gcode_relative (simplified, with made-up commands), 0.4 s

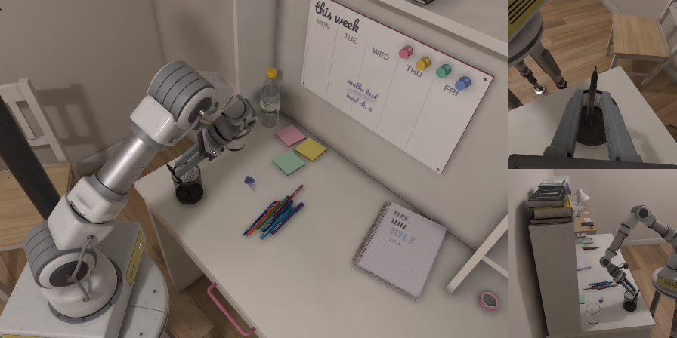R 140 373 123, -71 -19 -68, -25 97 -1, 25. Camera 390 -339 945, -4 66 -75, 100 7 0

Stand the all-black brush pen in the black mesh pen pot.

G91 G1 X34.2 Y8.4 Z38.9 A0.0 B0.0 C0.0 S54.9
